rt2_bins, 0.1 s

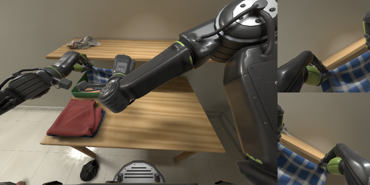R 481 74 374, 77 3 -64, 64 -11 76, 0, tips 12 46 124, 21 47 125, 3 56 126, -12 47 122, -28 49 109. L 509 238 372, 70 -29 -65, -65 11 -75, 0, tips 14 -36 125, 20 -50 125, 5 -53 124, -12 -47 121, -28 -49 109. Base. Head 0 46. Camera 102 1 604, 70 0 -72, 0 -100 0

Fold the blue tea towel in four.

0 128 128 128 128 128 128 255 128 128 128 128 128 128 128 128 128 128 128 128 128 128 128 128 128 128 128 128 128 255 128 128 128 128 128 128 128 128 128 128 128 128 128 128 128 118 111 125 128 128
